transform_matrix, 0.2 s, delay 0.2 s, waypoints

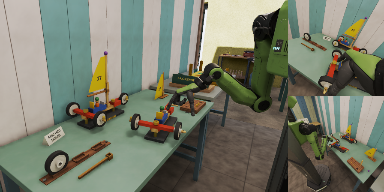R 394 -184 172, 16 22 -96, 89 -45 5, 72, tips 15 -12 123, 15 106 124, 6 44 75, -10 40 66. Base. Camera 587 612 493, -3 -95 -31, -100 2 3
matrix: 0.425 0.890 0.163 0.394 0.863 -0.453 0.225 -0.184 0.274 0.045 -0.961 0.172; gripper: 0.072; thumb: 0.015 -0.012 0.123; index: 0.015 0.106 0.124; middle: 0.006 0.044 0.075; ring: -0.010 0.040 0.066
base: 0.000 0.000 0.000

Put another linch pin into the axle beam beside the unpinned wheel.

matrix: 0.422 0.892 0.162 0.393 0.863 -0.450 0.228 -0.184 0.277 0.043 -0.960 0.172
base: 0.007 0.000 -0.078
